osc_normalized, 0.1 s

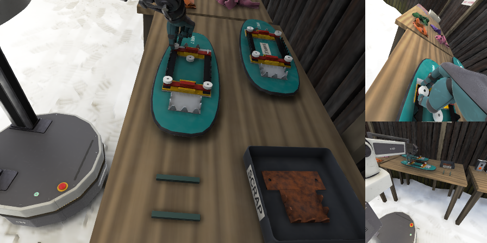R 648 115 919, -1 0 -100, 31 95 -1, 19, tips 15 29 122, 24 62 123, 7 64 123, -8 28 69, -16 30 59. Base. Camera 705 -640 1338, 1 68 -73, 99 10 10

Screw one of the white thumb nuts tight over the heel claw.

[0.001, 0.001, -0.002, -0.005, 0.001, -0.349, 0.92, 0.000, 0.000, 0.000, 0.000, 0.000, 0.000, 0.000, 0.000, 0.000, 0.000, 0.000, 0.000, 0.000, 0.000, 0.000, 0.000, 0.000, 0.000]
